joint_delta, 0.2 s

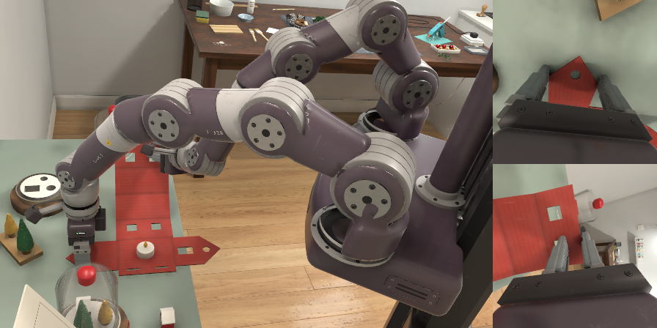R joints -33 42 66 49 73 -56 78, 561 -76 137, 80 -43 -42, 26 -38 89, 27. L joints 0 74 21 47 0 38 -145, 565 192 12, 0 0 -100, 58 -82 0, 86. Torso joints 806. Base. Camera 77 770 800, 23 -79 -57, -92 -37 15

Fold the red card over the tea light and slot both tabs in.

R436590478452515361477474 L499506499497500499505490 B500500500
